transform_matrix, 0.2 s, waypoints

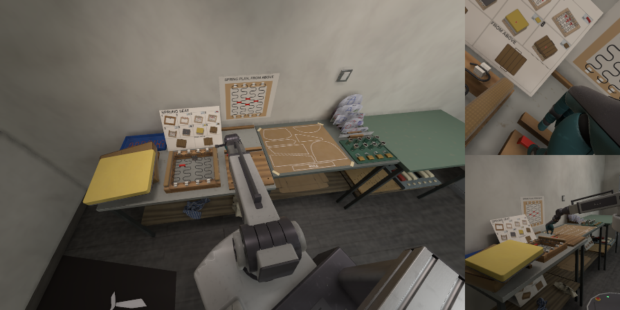R 652 -217 887, 0 0 -100, 91 -41 0, 8, tips 15 29 122, 15 67 123, 6 36 87, -8 31 78, -18 32 70. Base. Camera 20 130 1683, 55 -34 -76, -52 -85 0
matrix: 0.409 0.912 -0.001 0.652 0.912 -0.409 0.004 -0.217 0.003 -0.003 -1.000 0.887; gripper: 0.008; thumb: 0.015 0.029 0.122; index: 0.015 0.067 0.123; middle: 0.006 0.036 0.087; ring: -0.008 0.031 0.078; little: -0.018 0.032 0.070
base: 0.000 0.000 0.000

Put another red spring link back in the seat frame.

matrix: 0.411 0.912 -0.002 0.650 0.912 -0.411 -0.002 -0.229 -0.003 -0.001 -1.000 0.876; index: 0.015 0.066 0.123; middle: 0.006 0.037 0.087; ring: -0.008 0.031 0.077
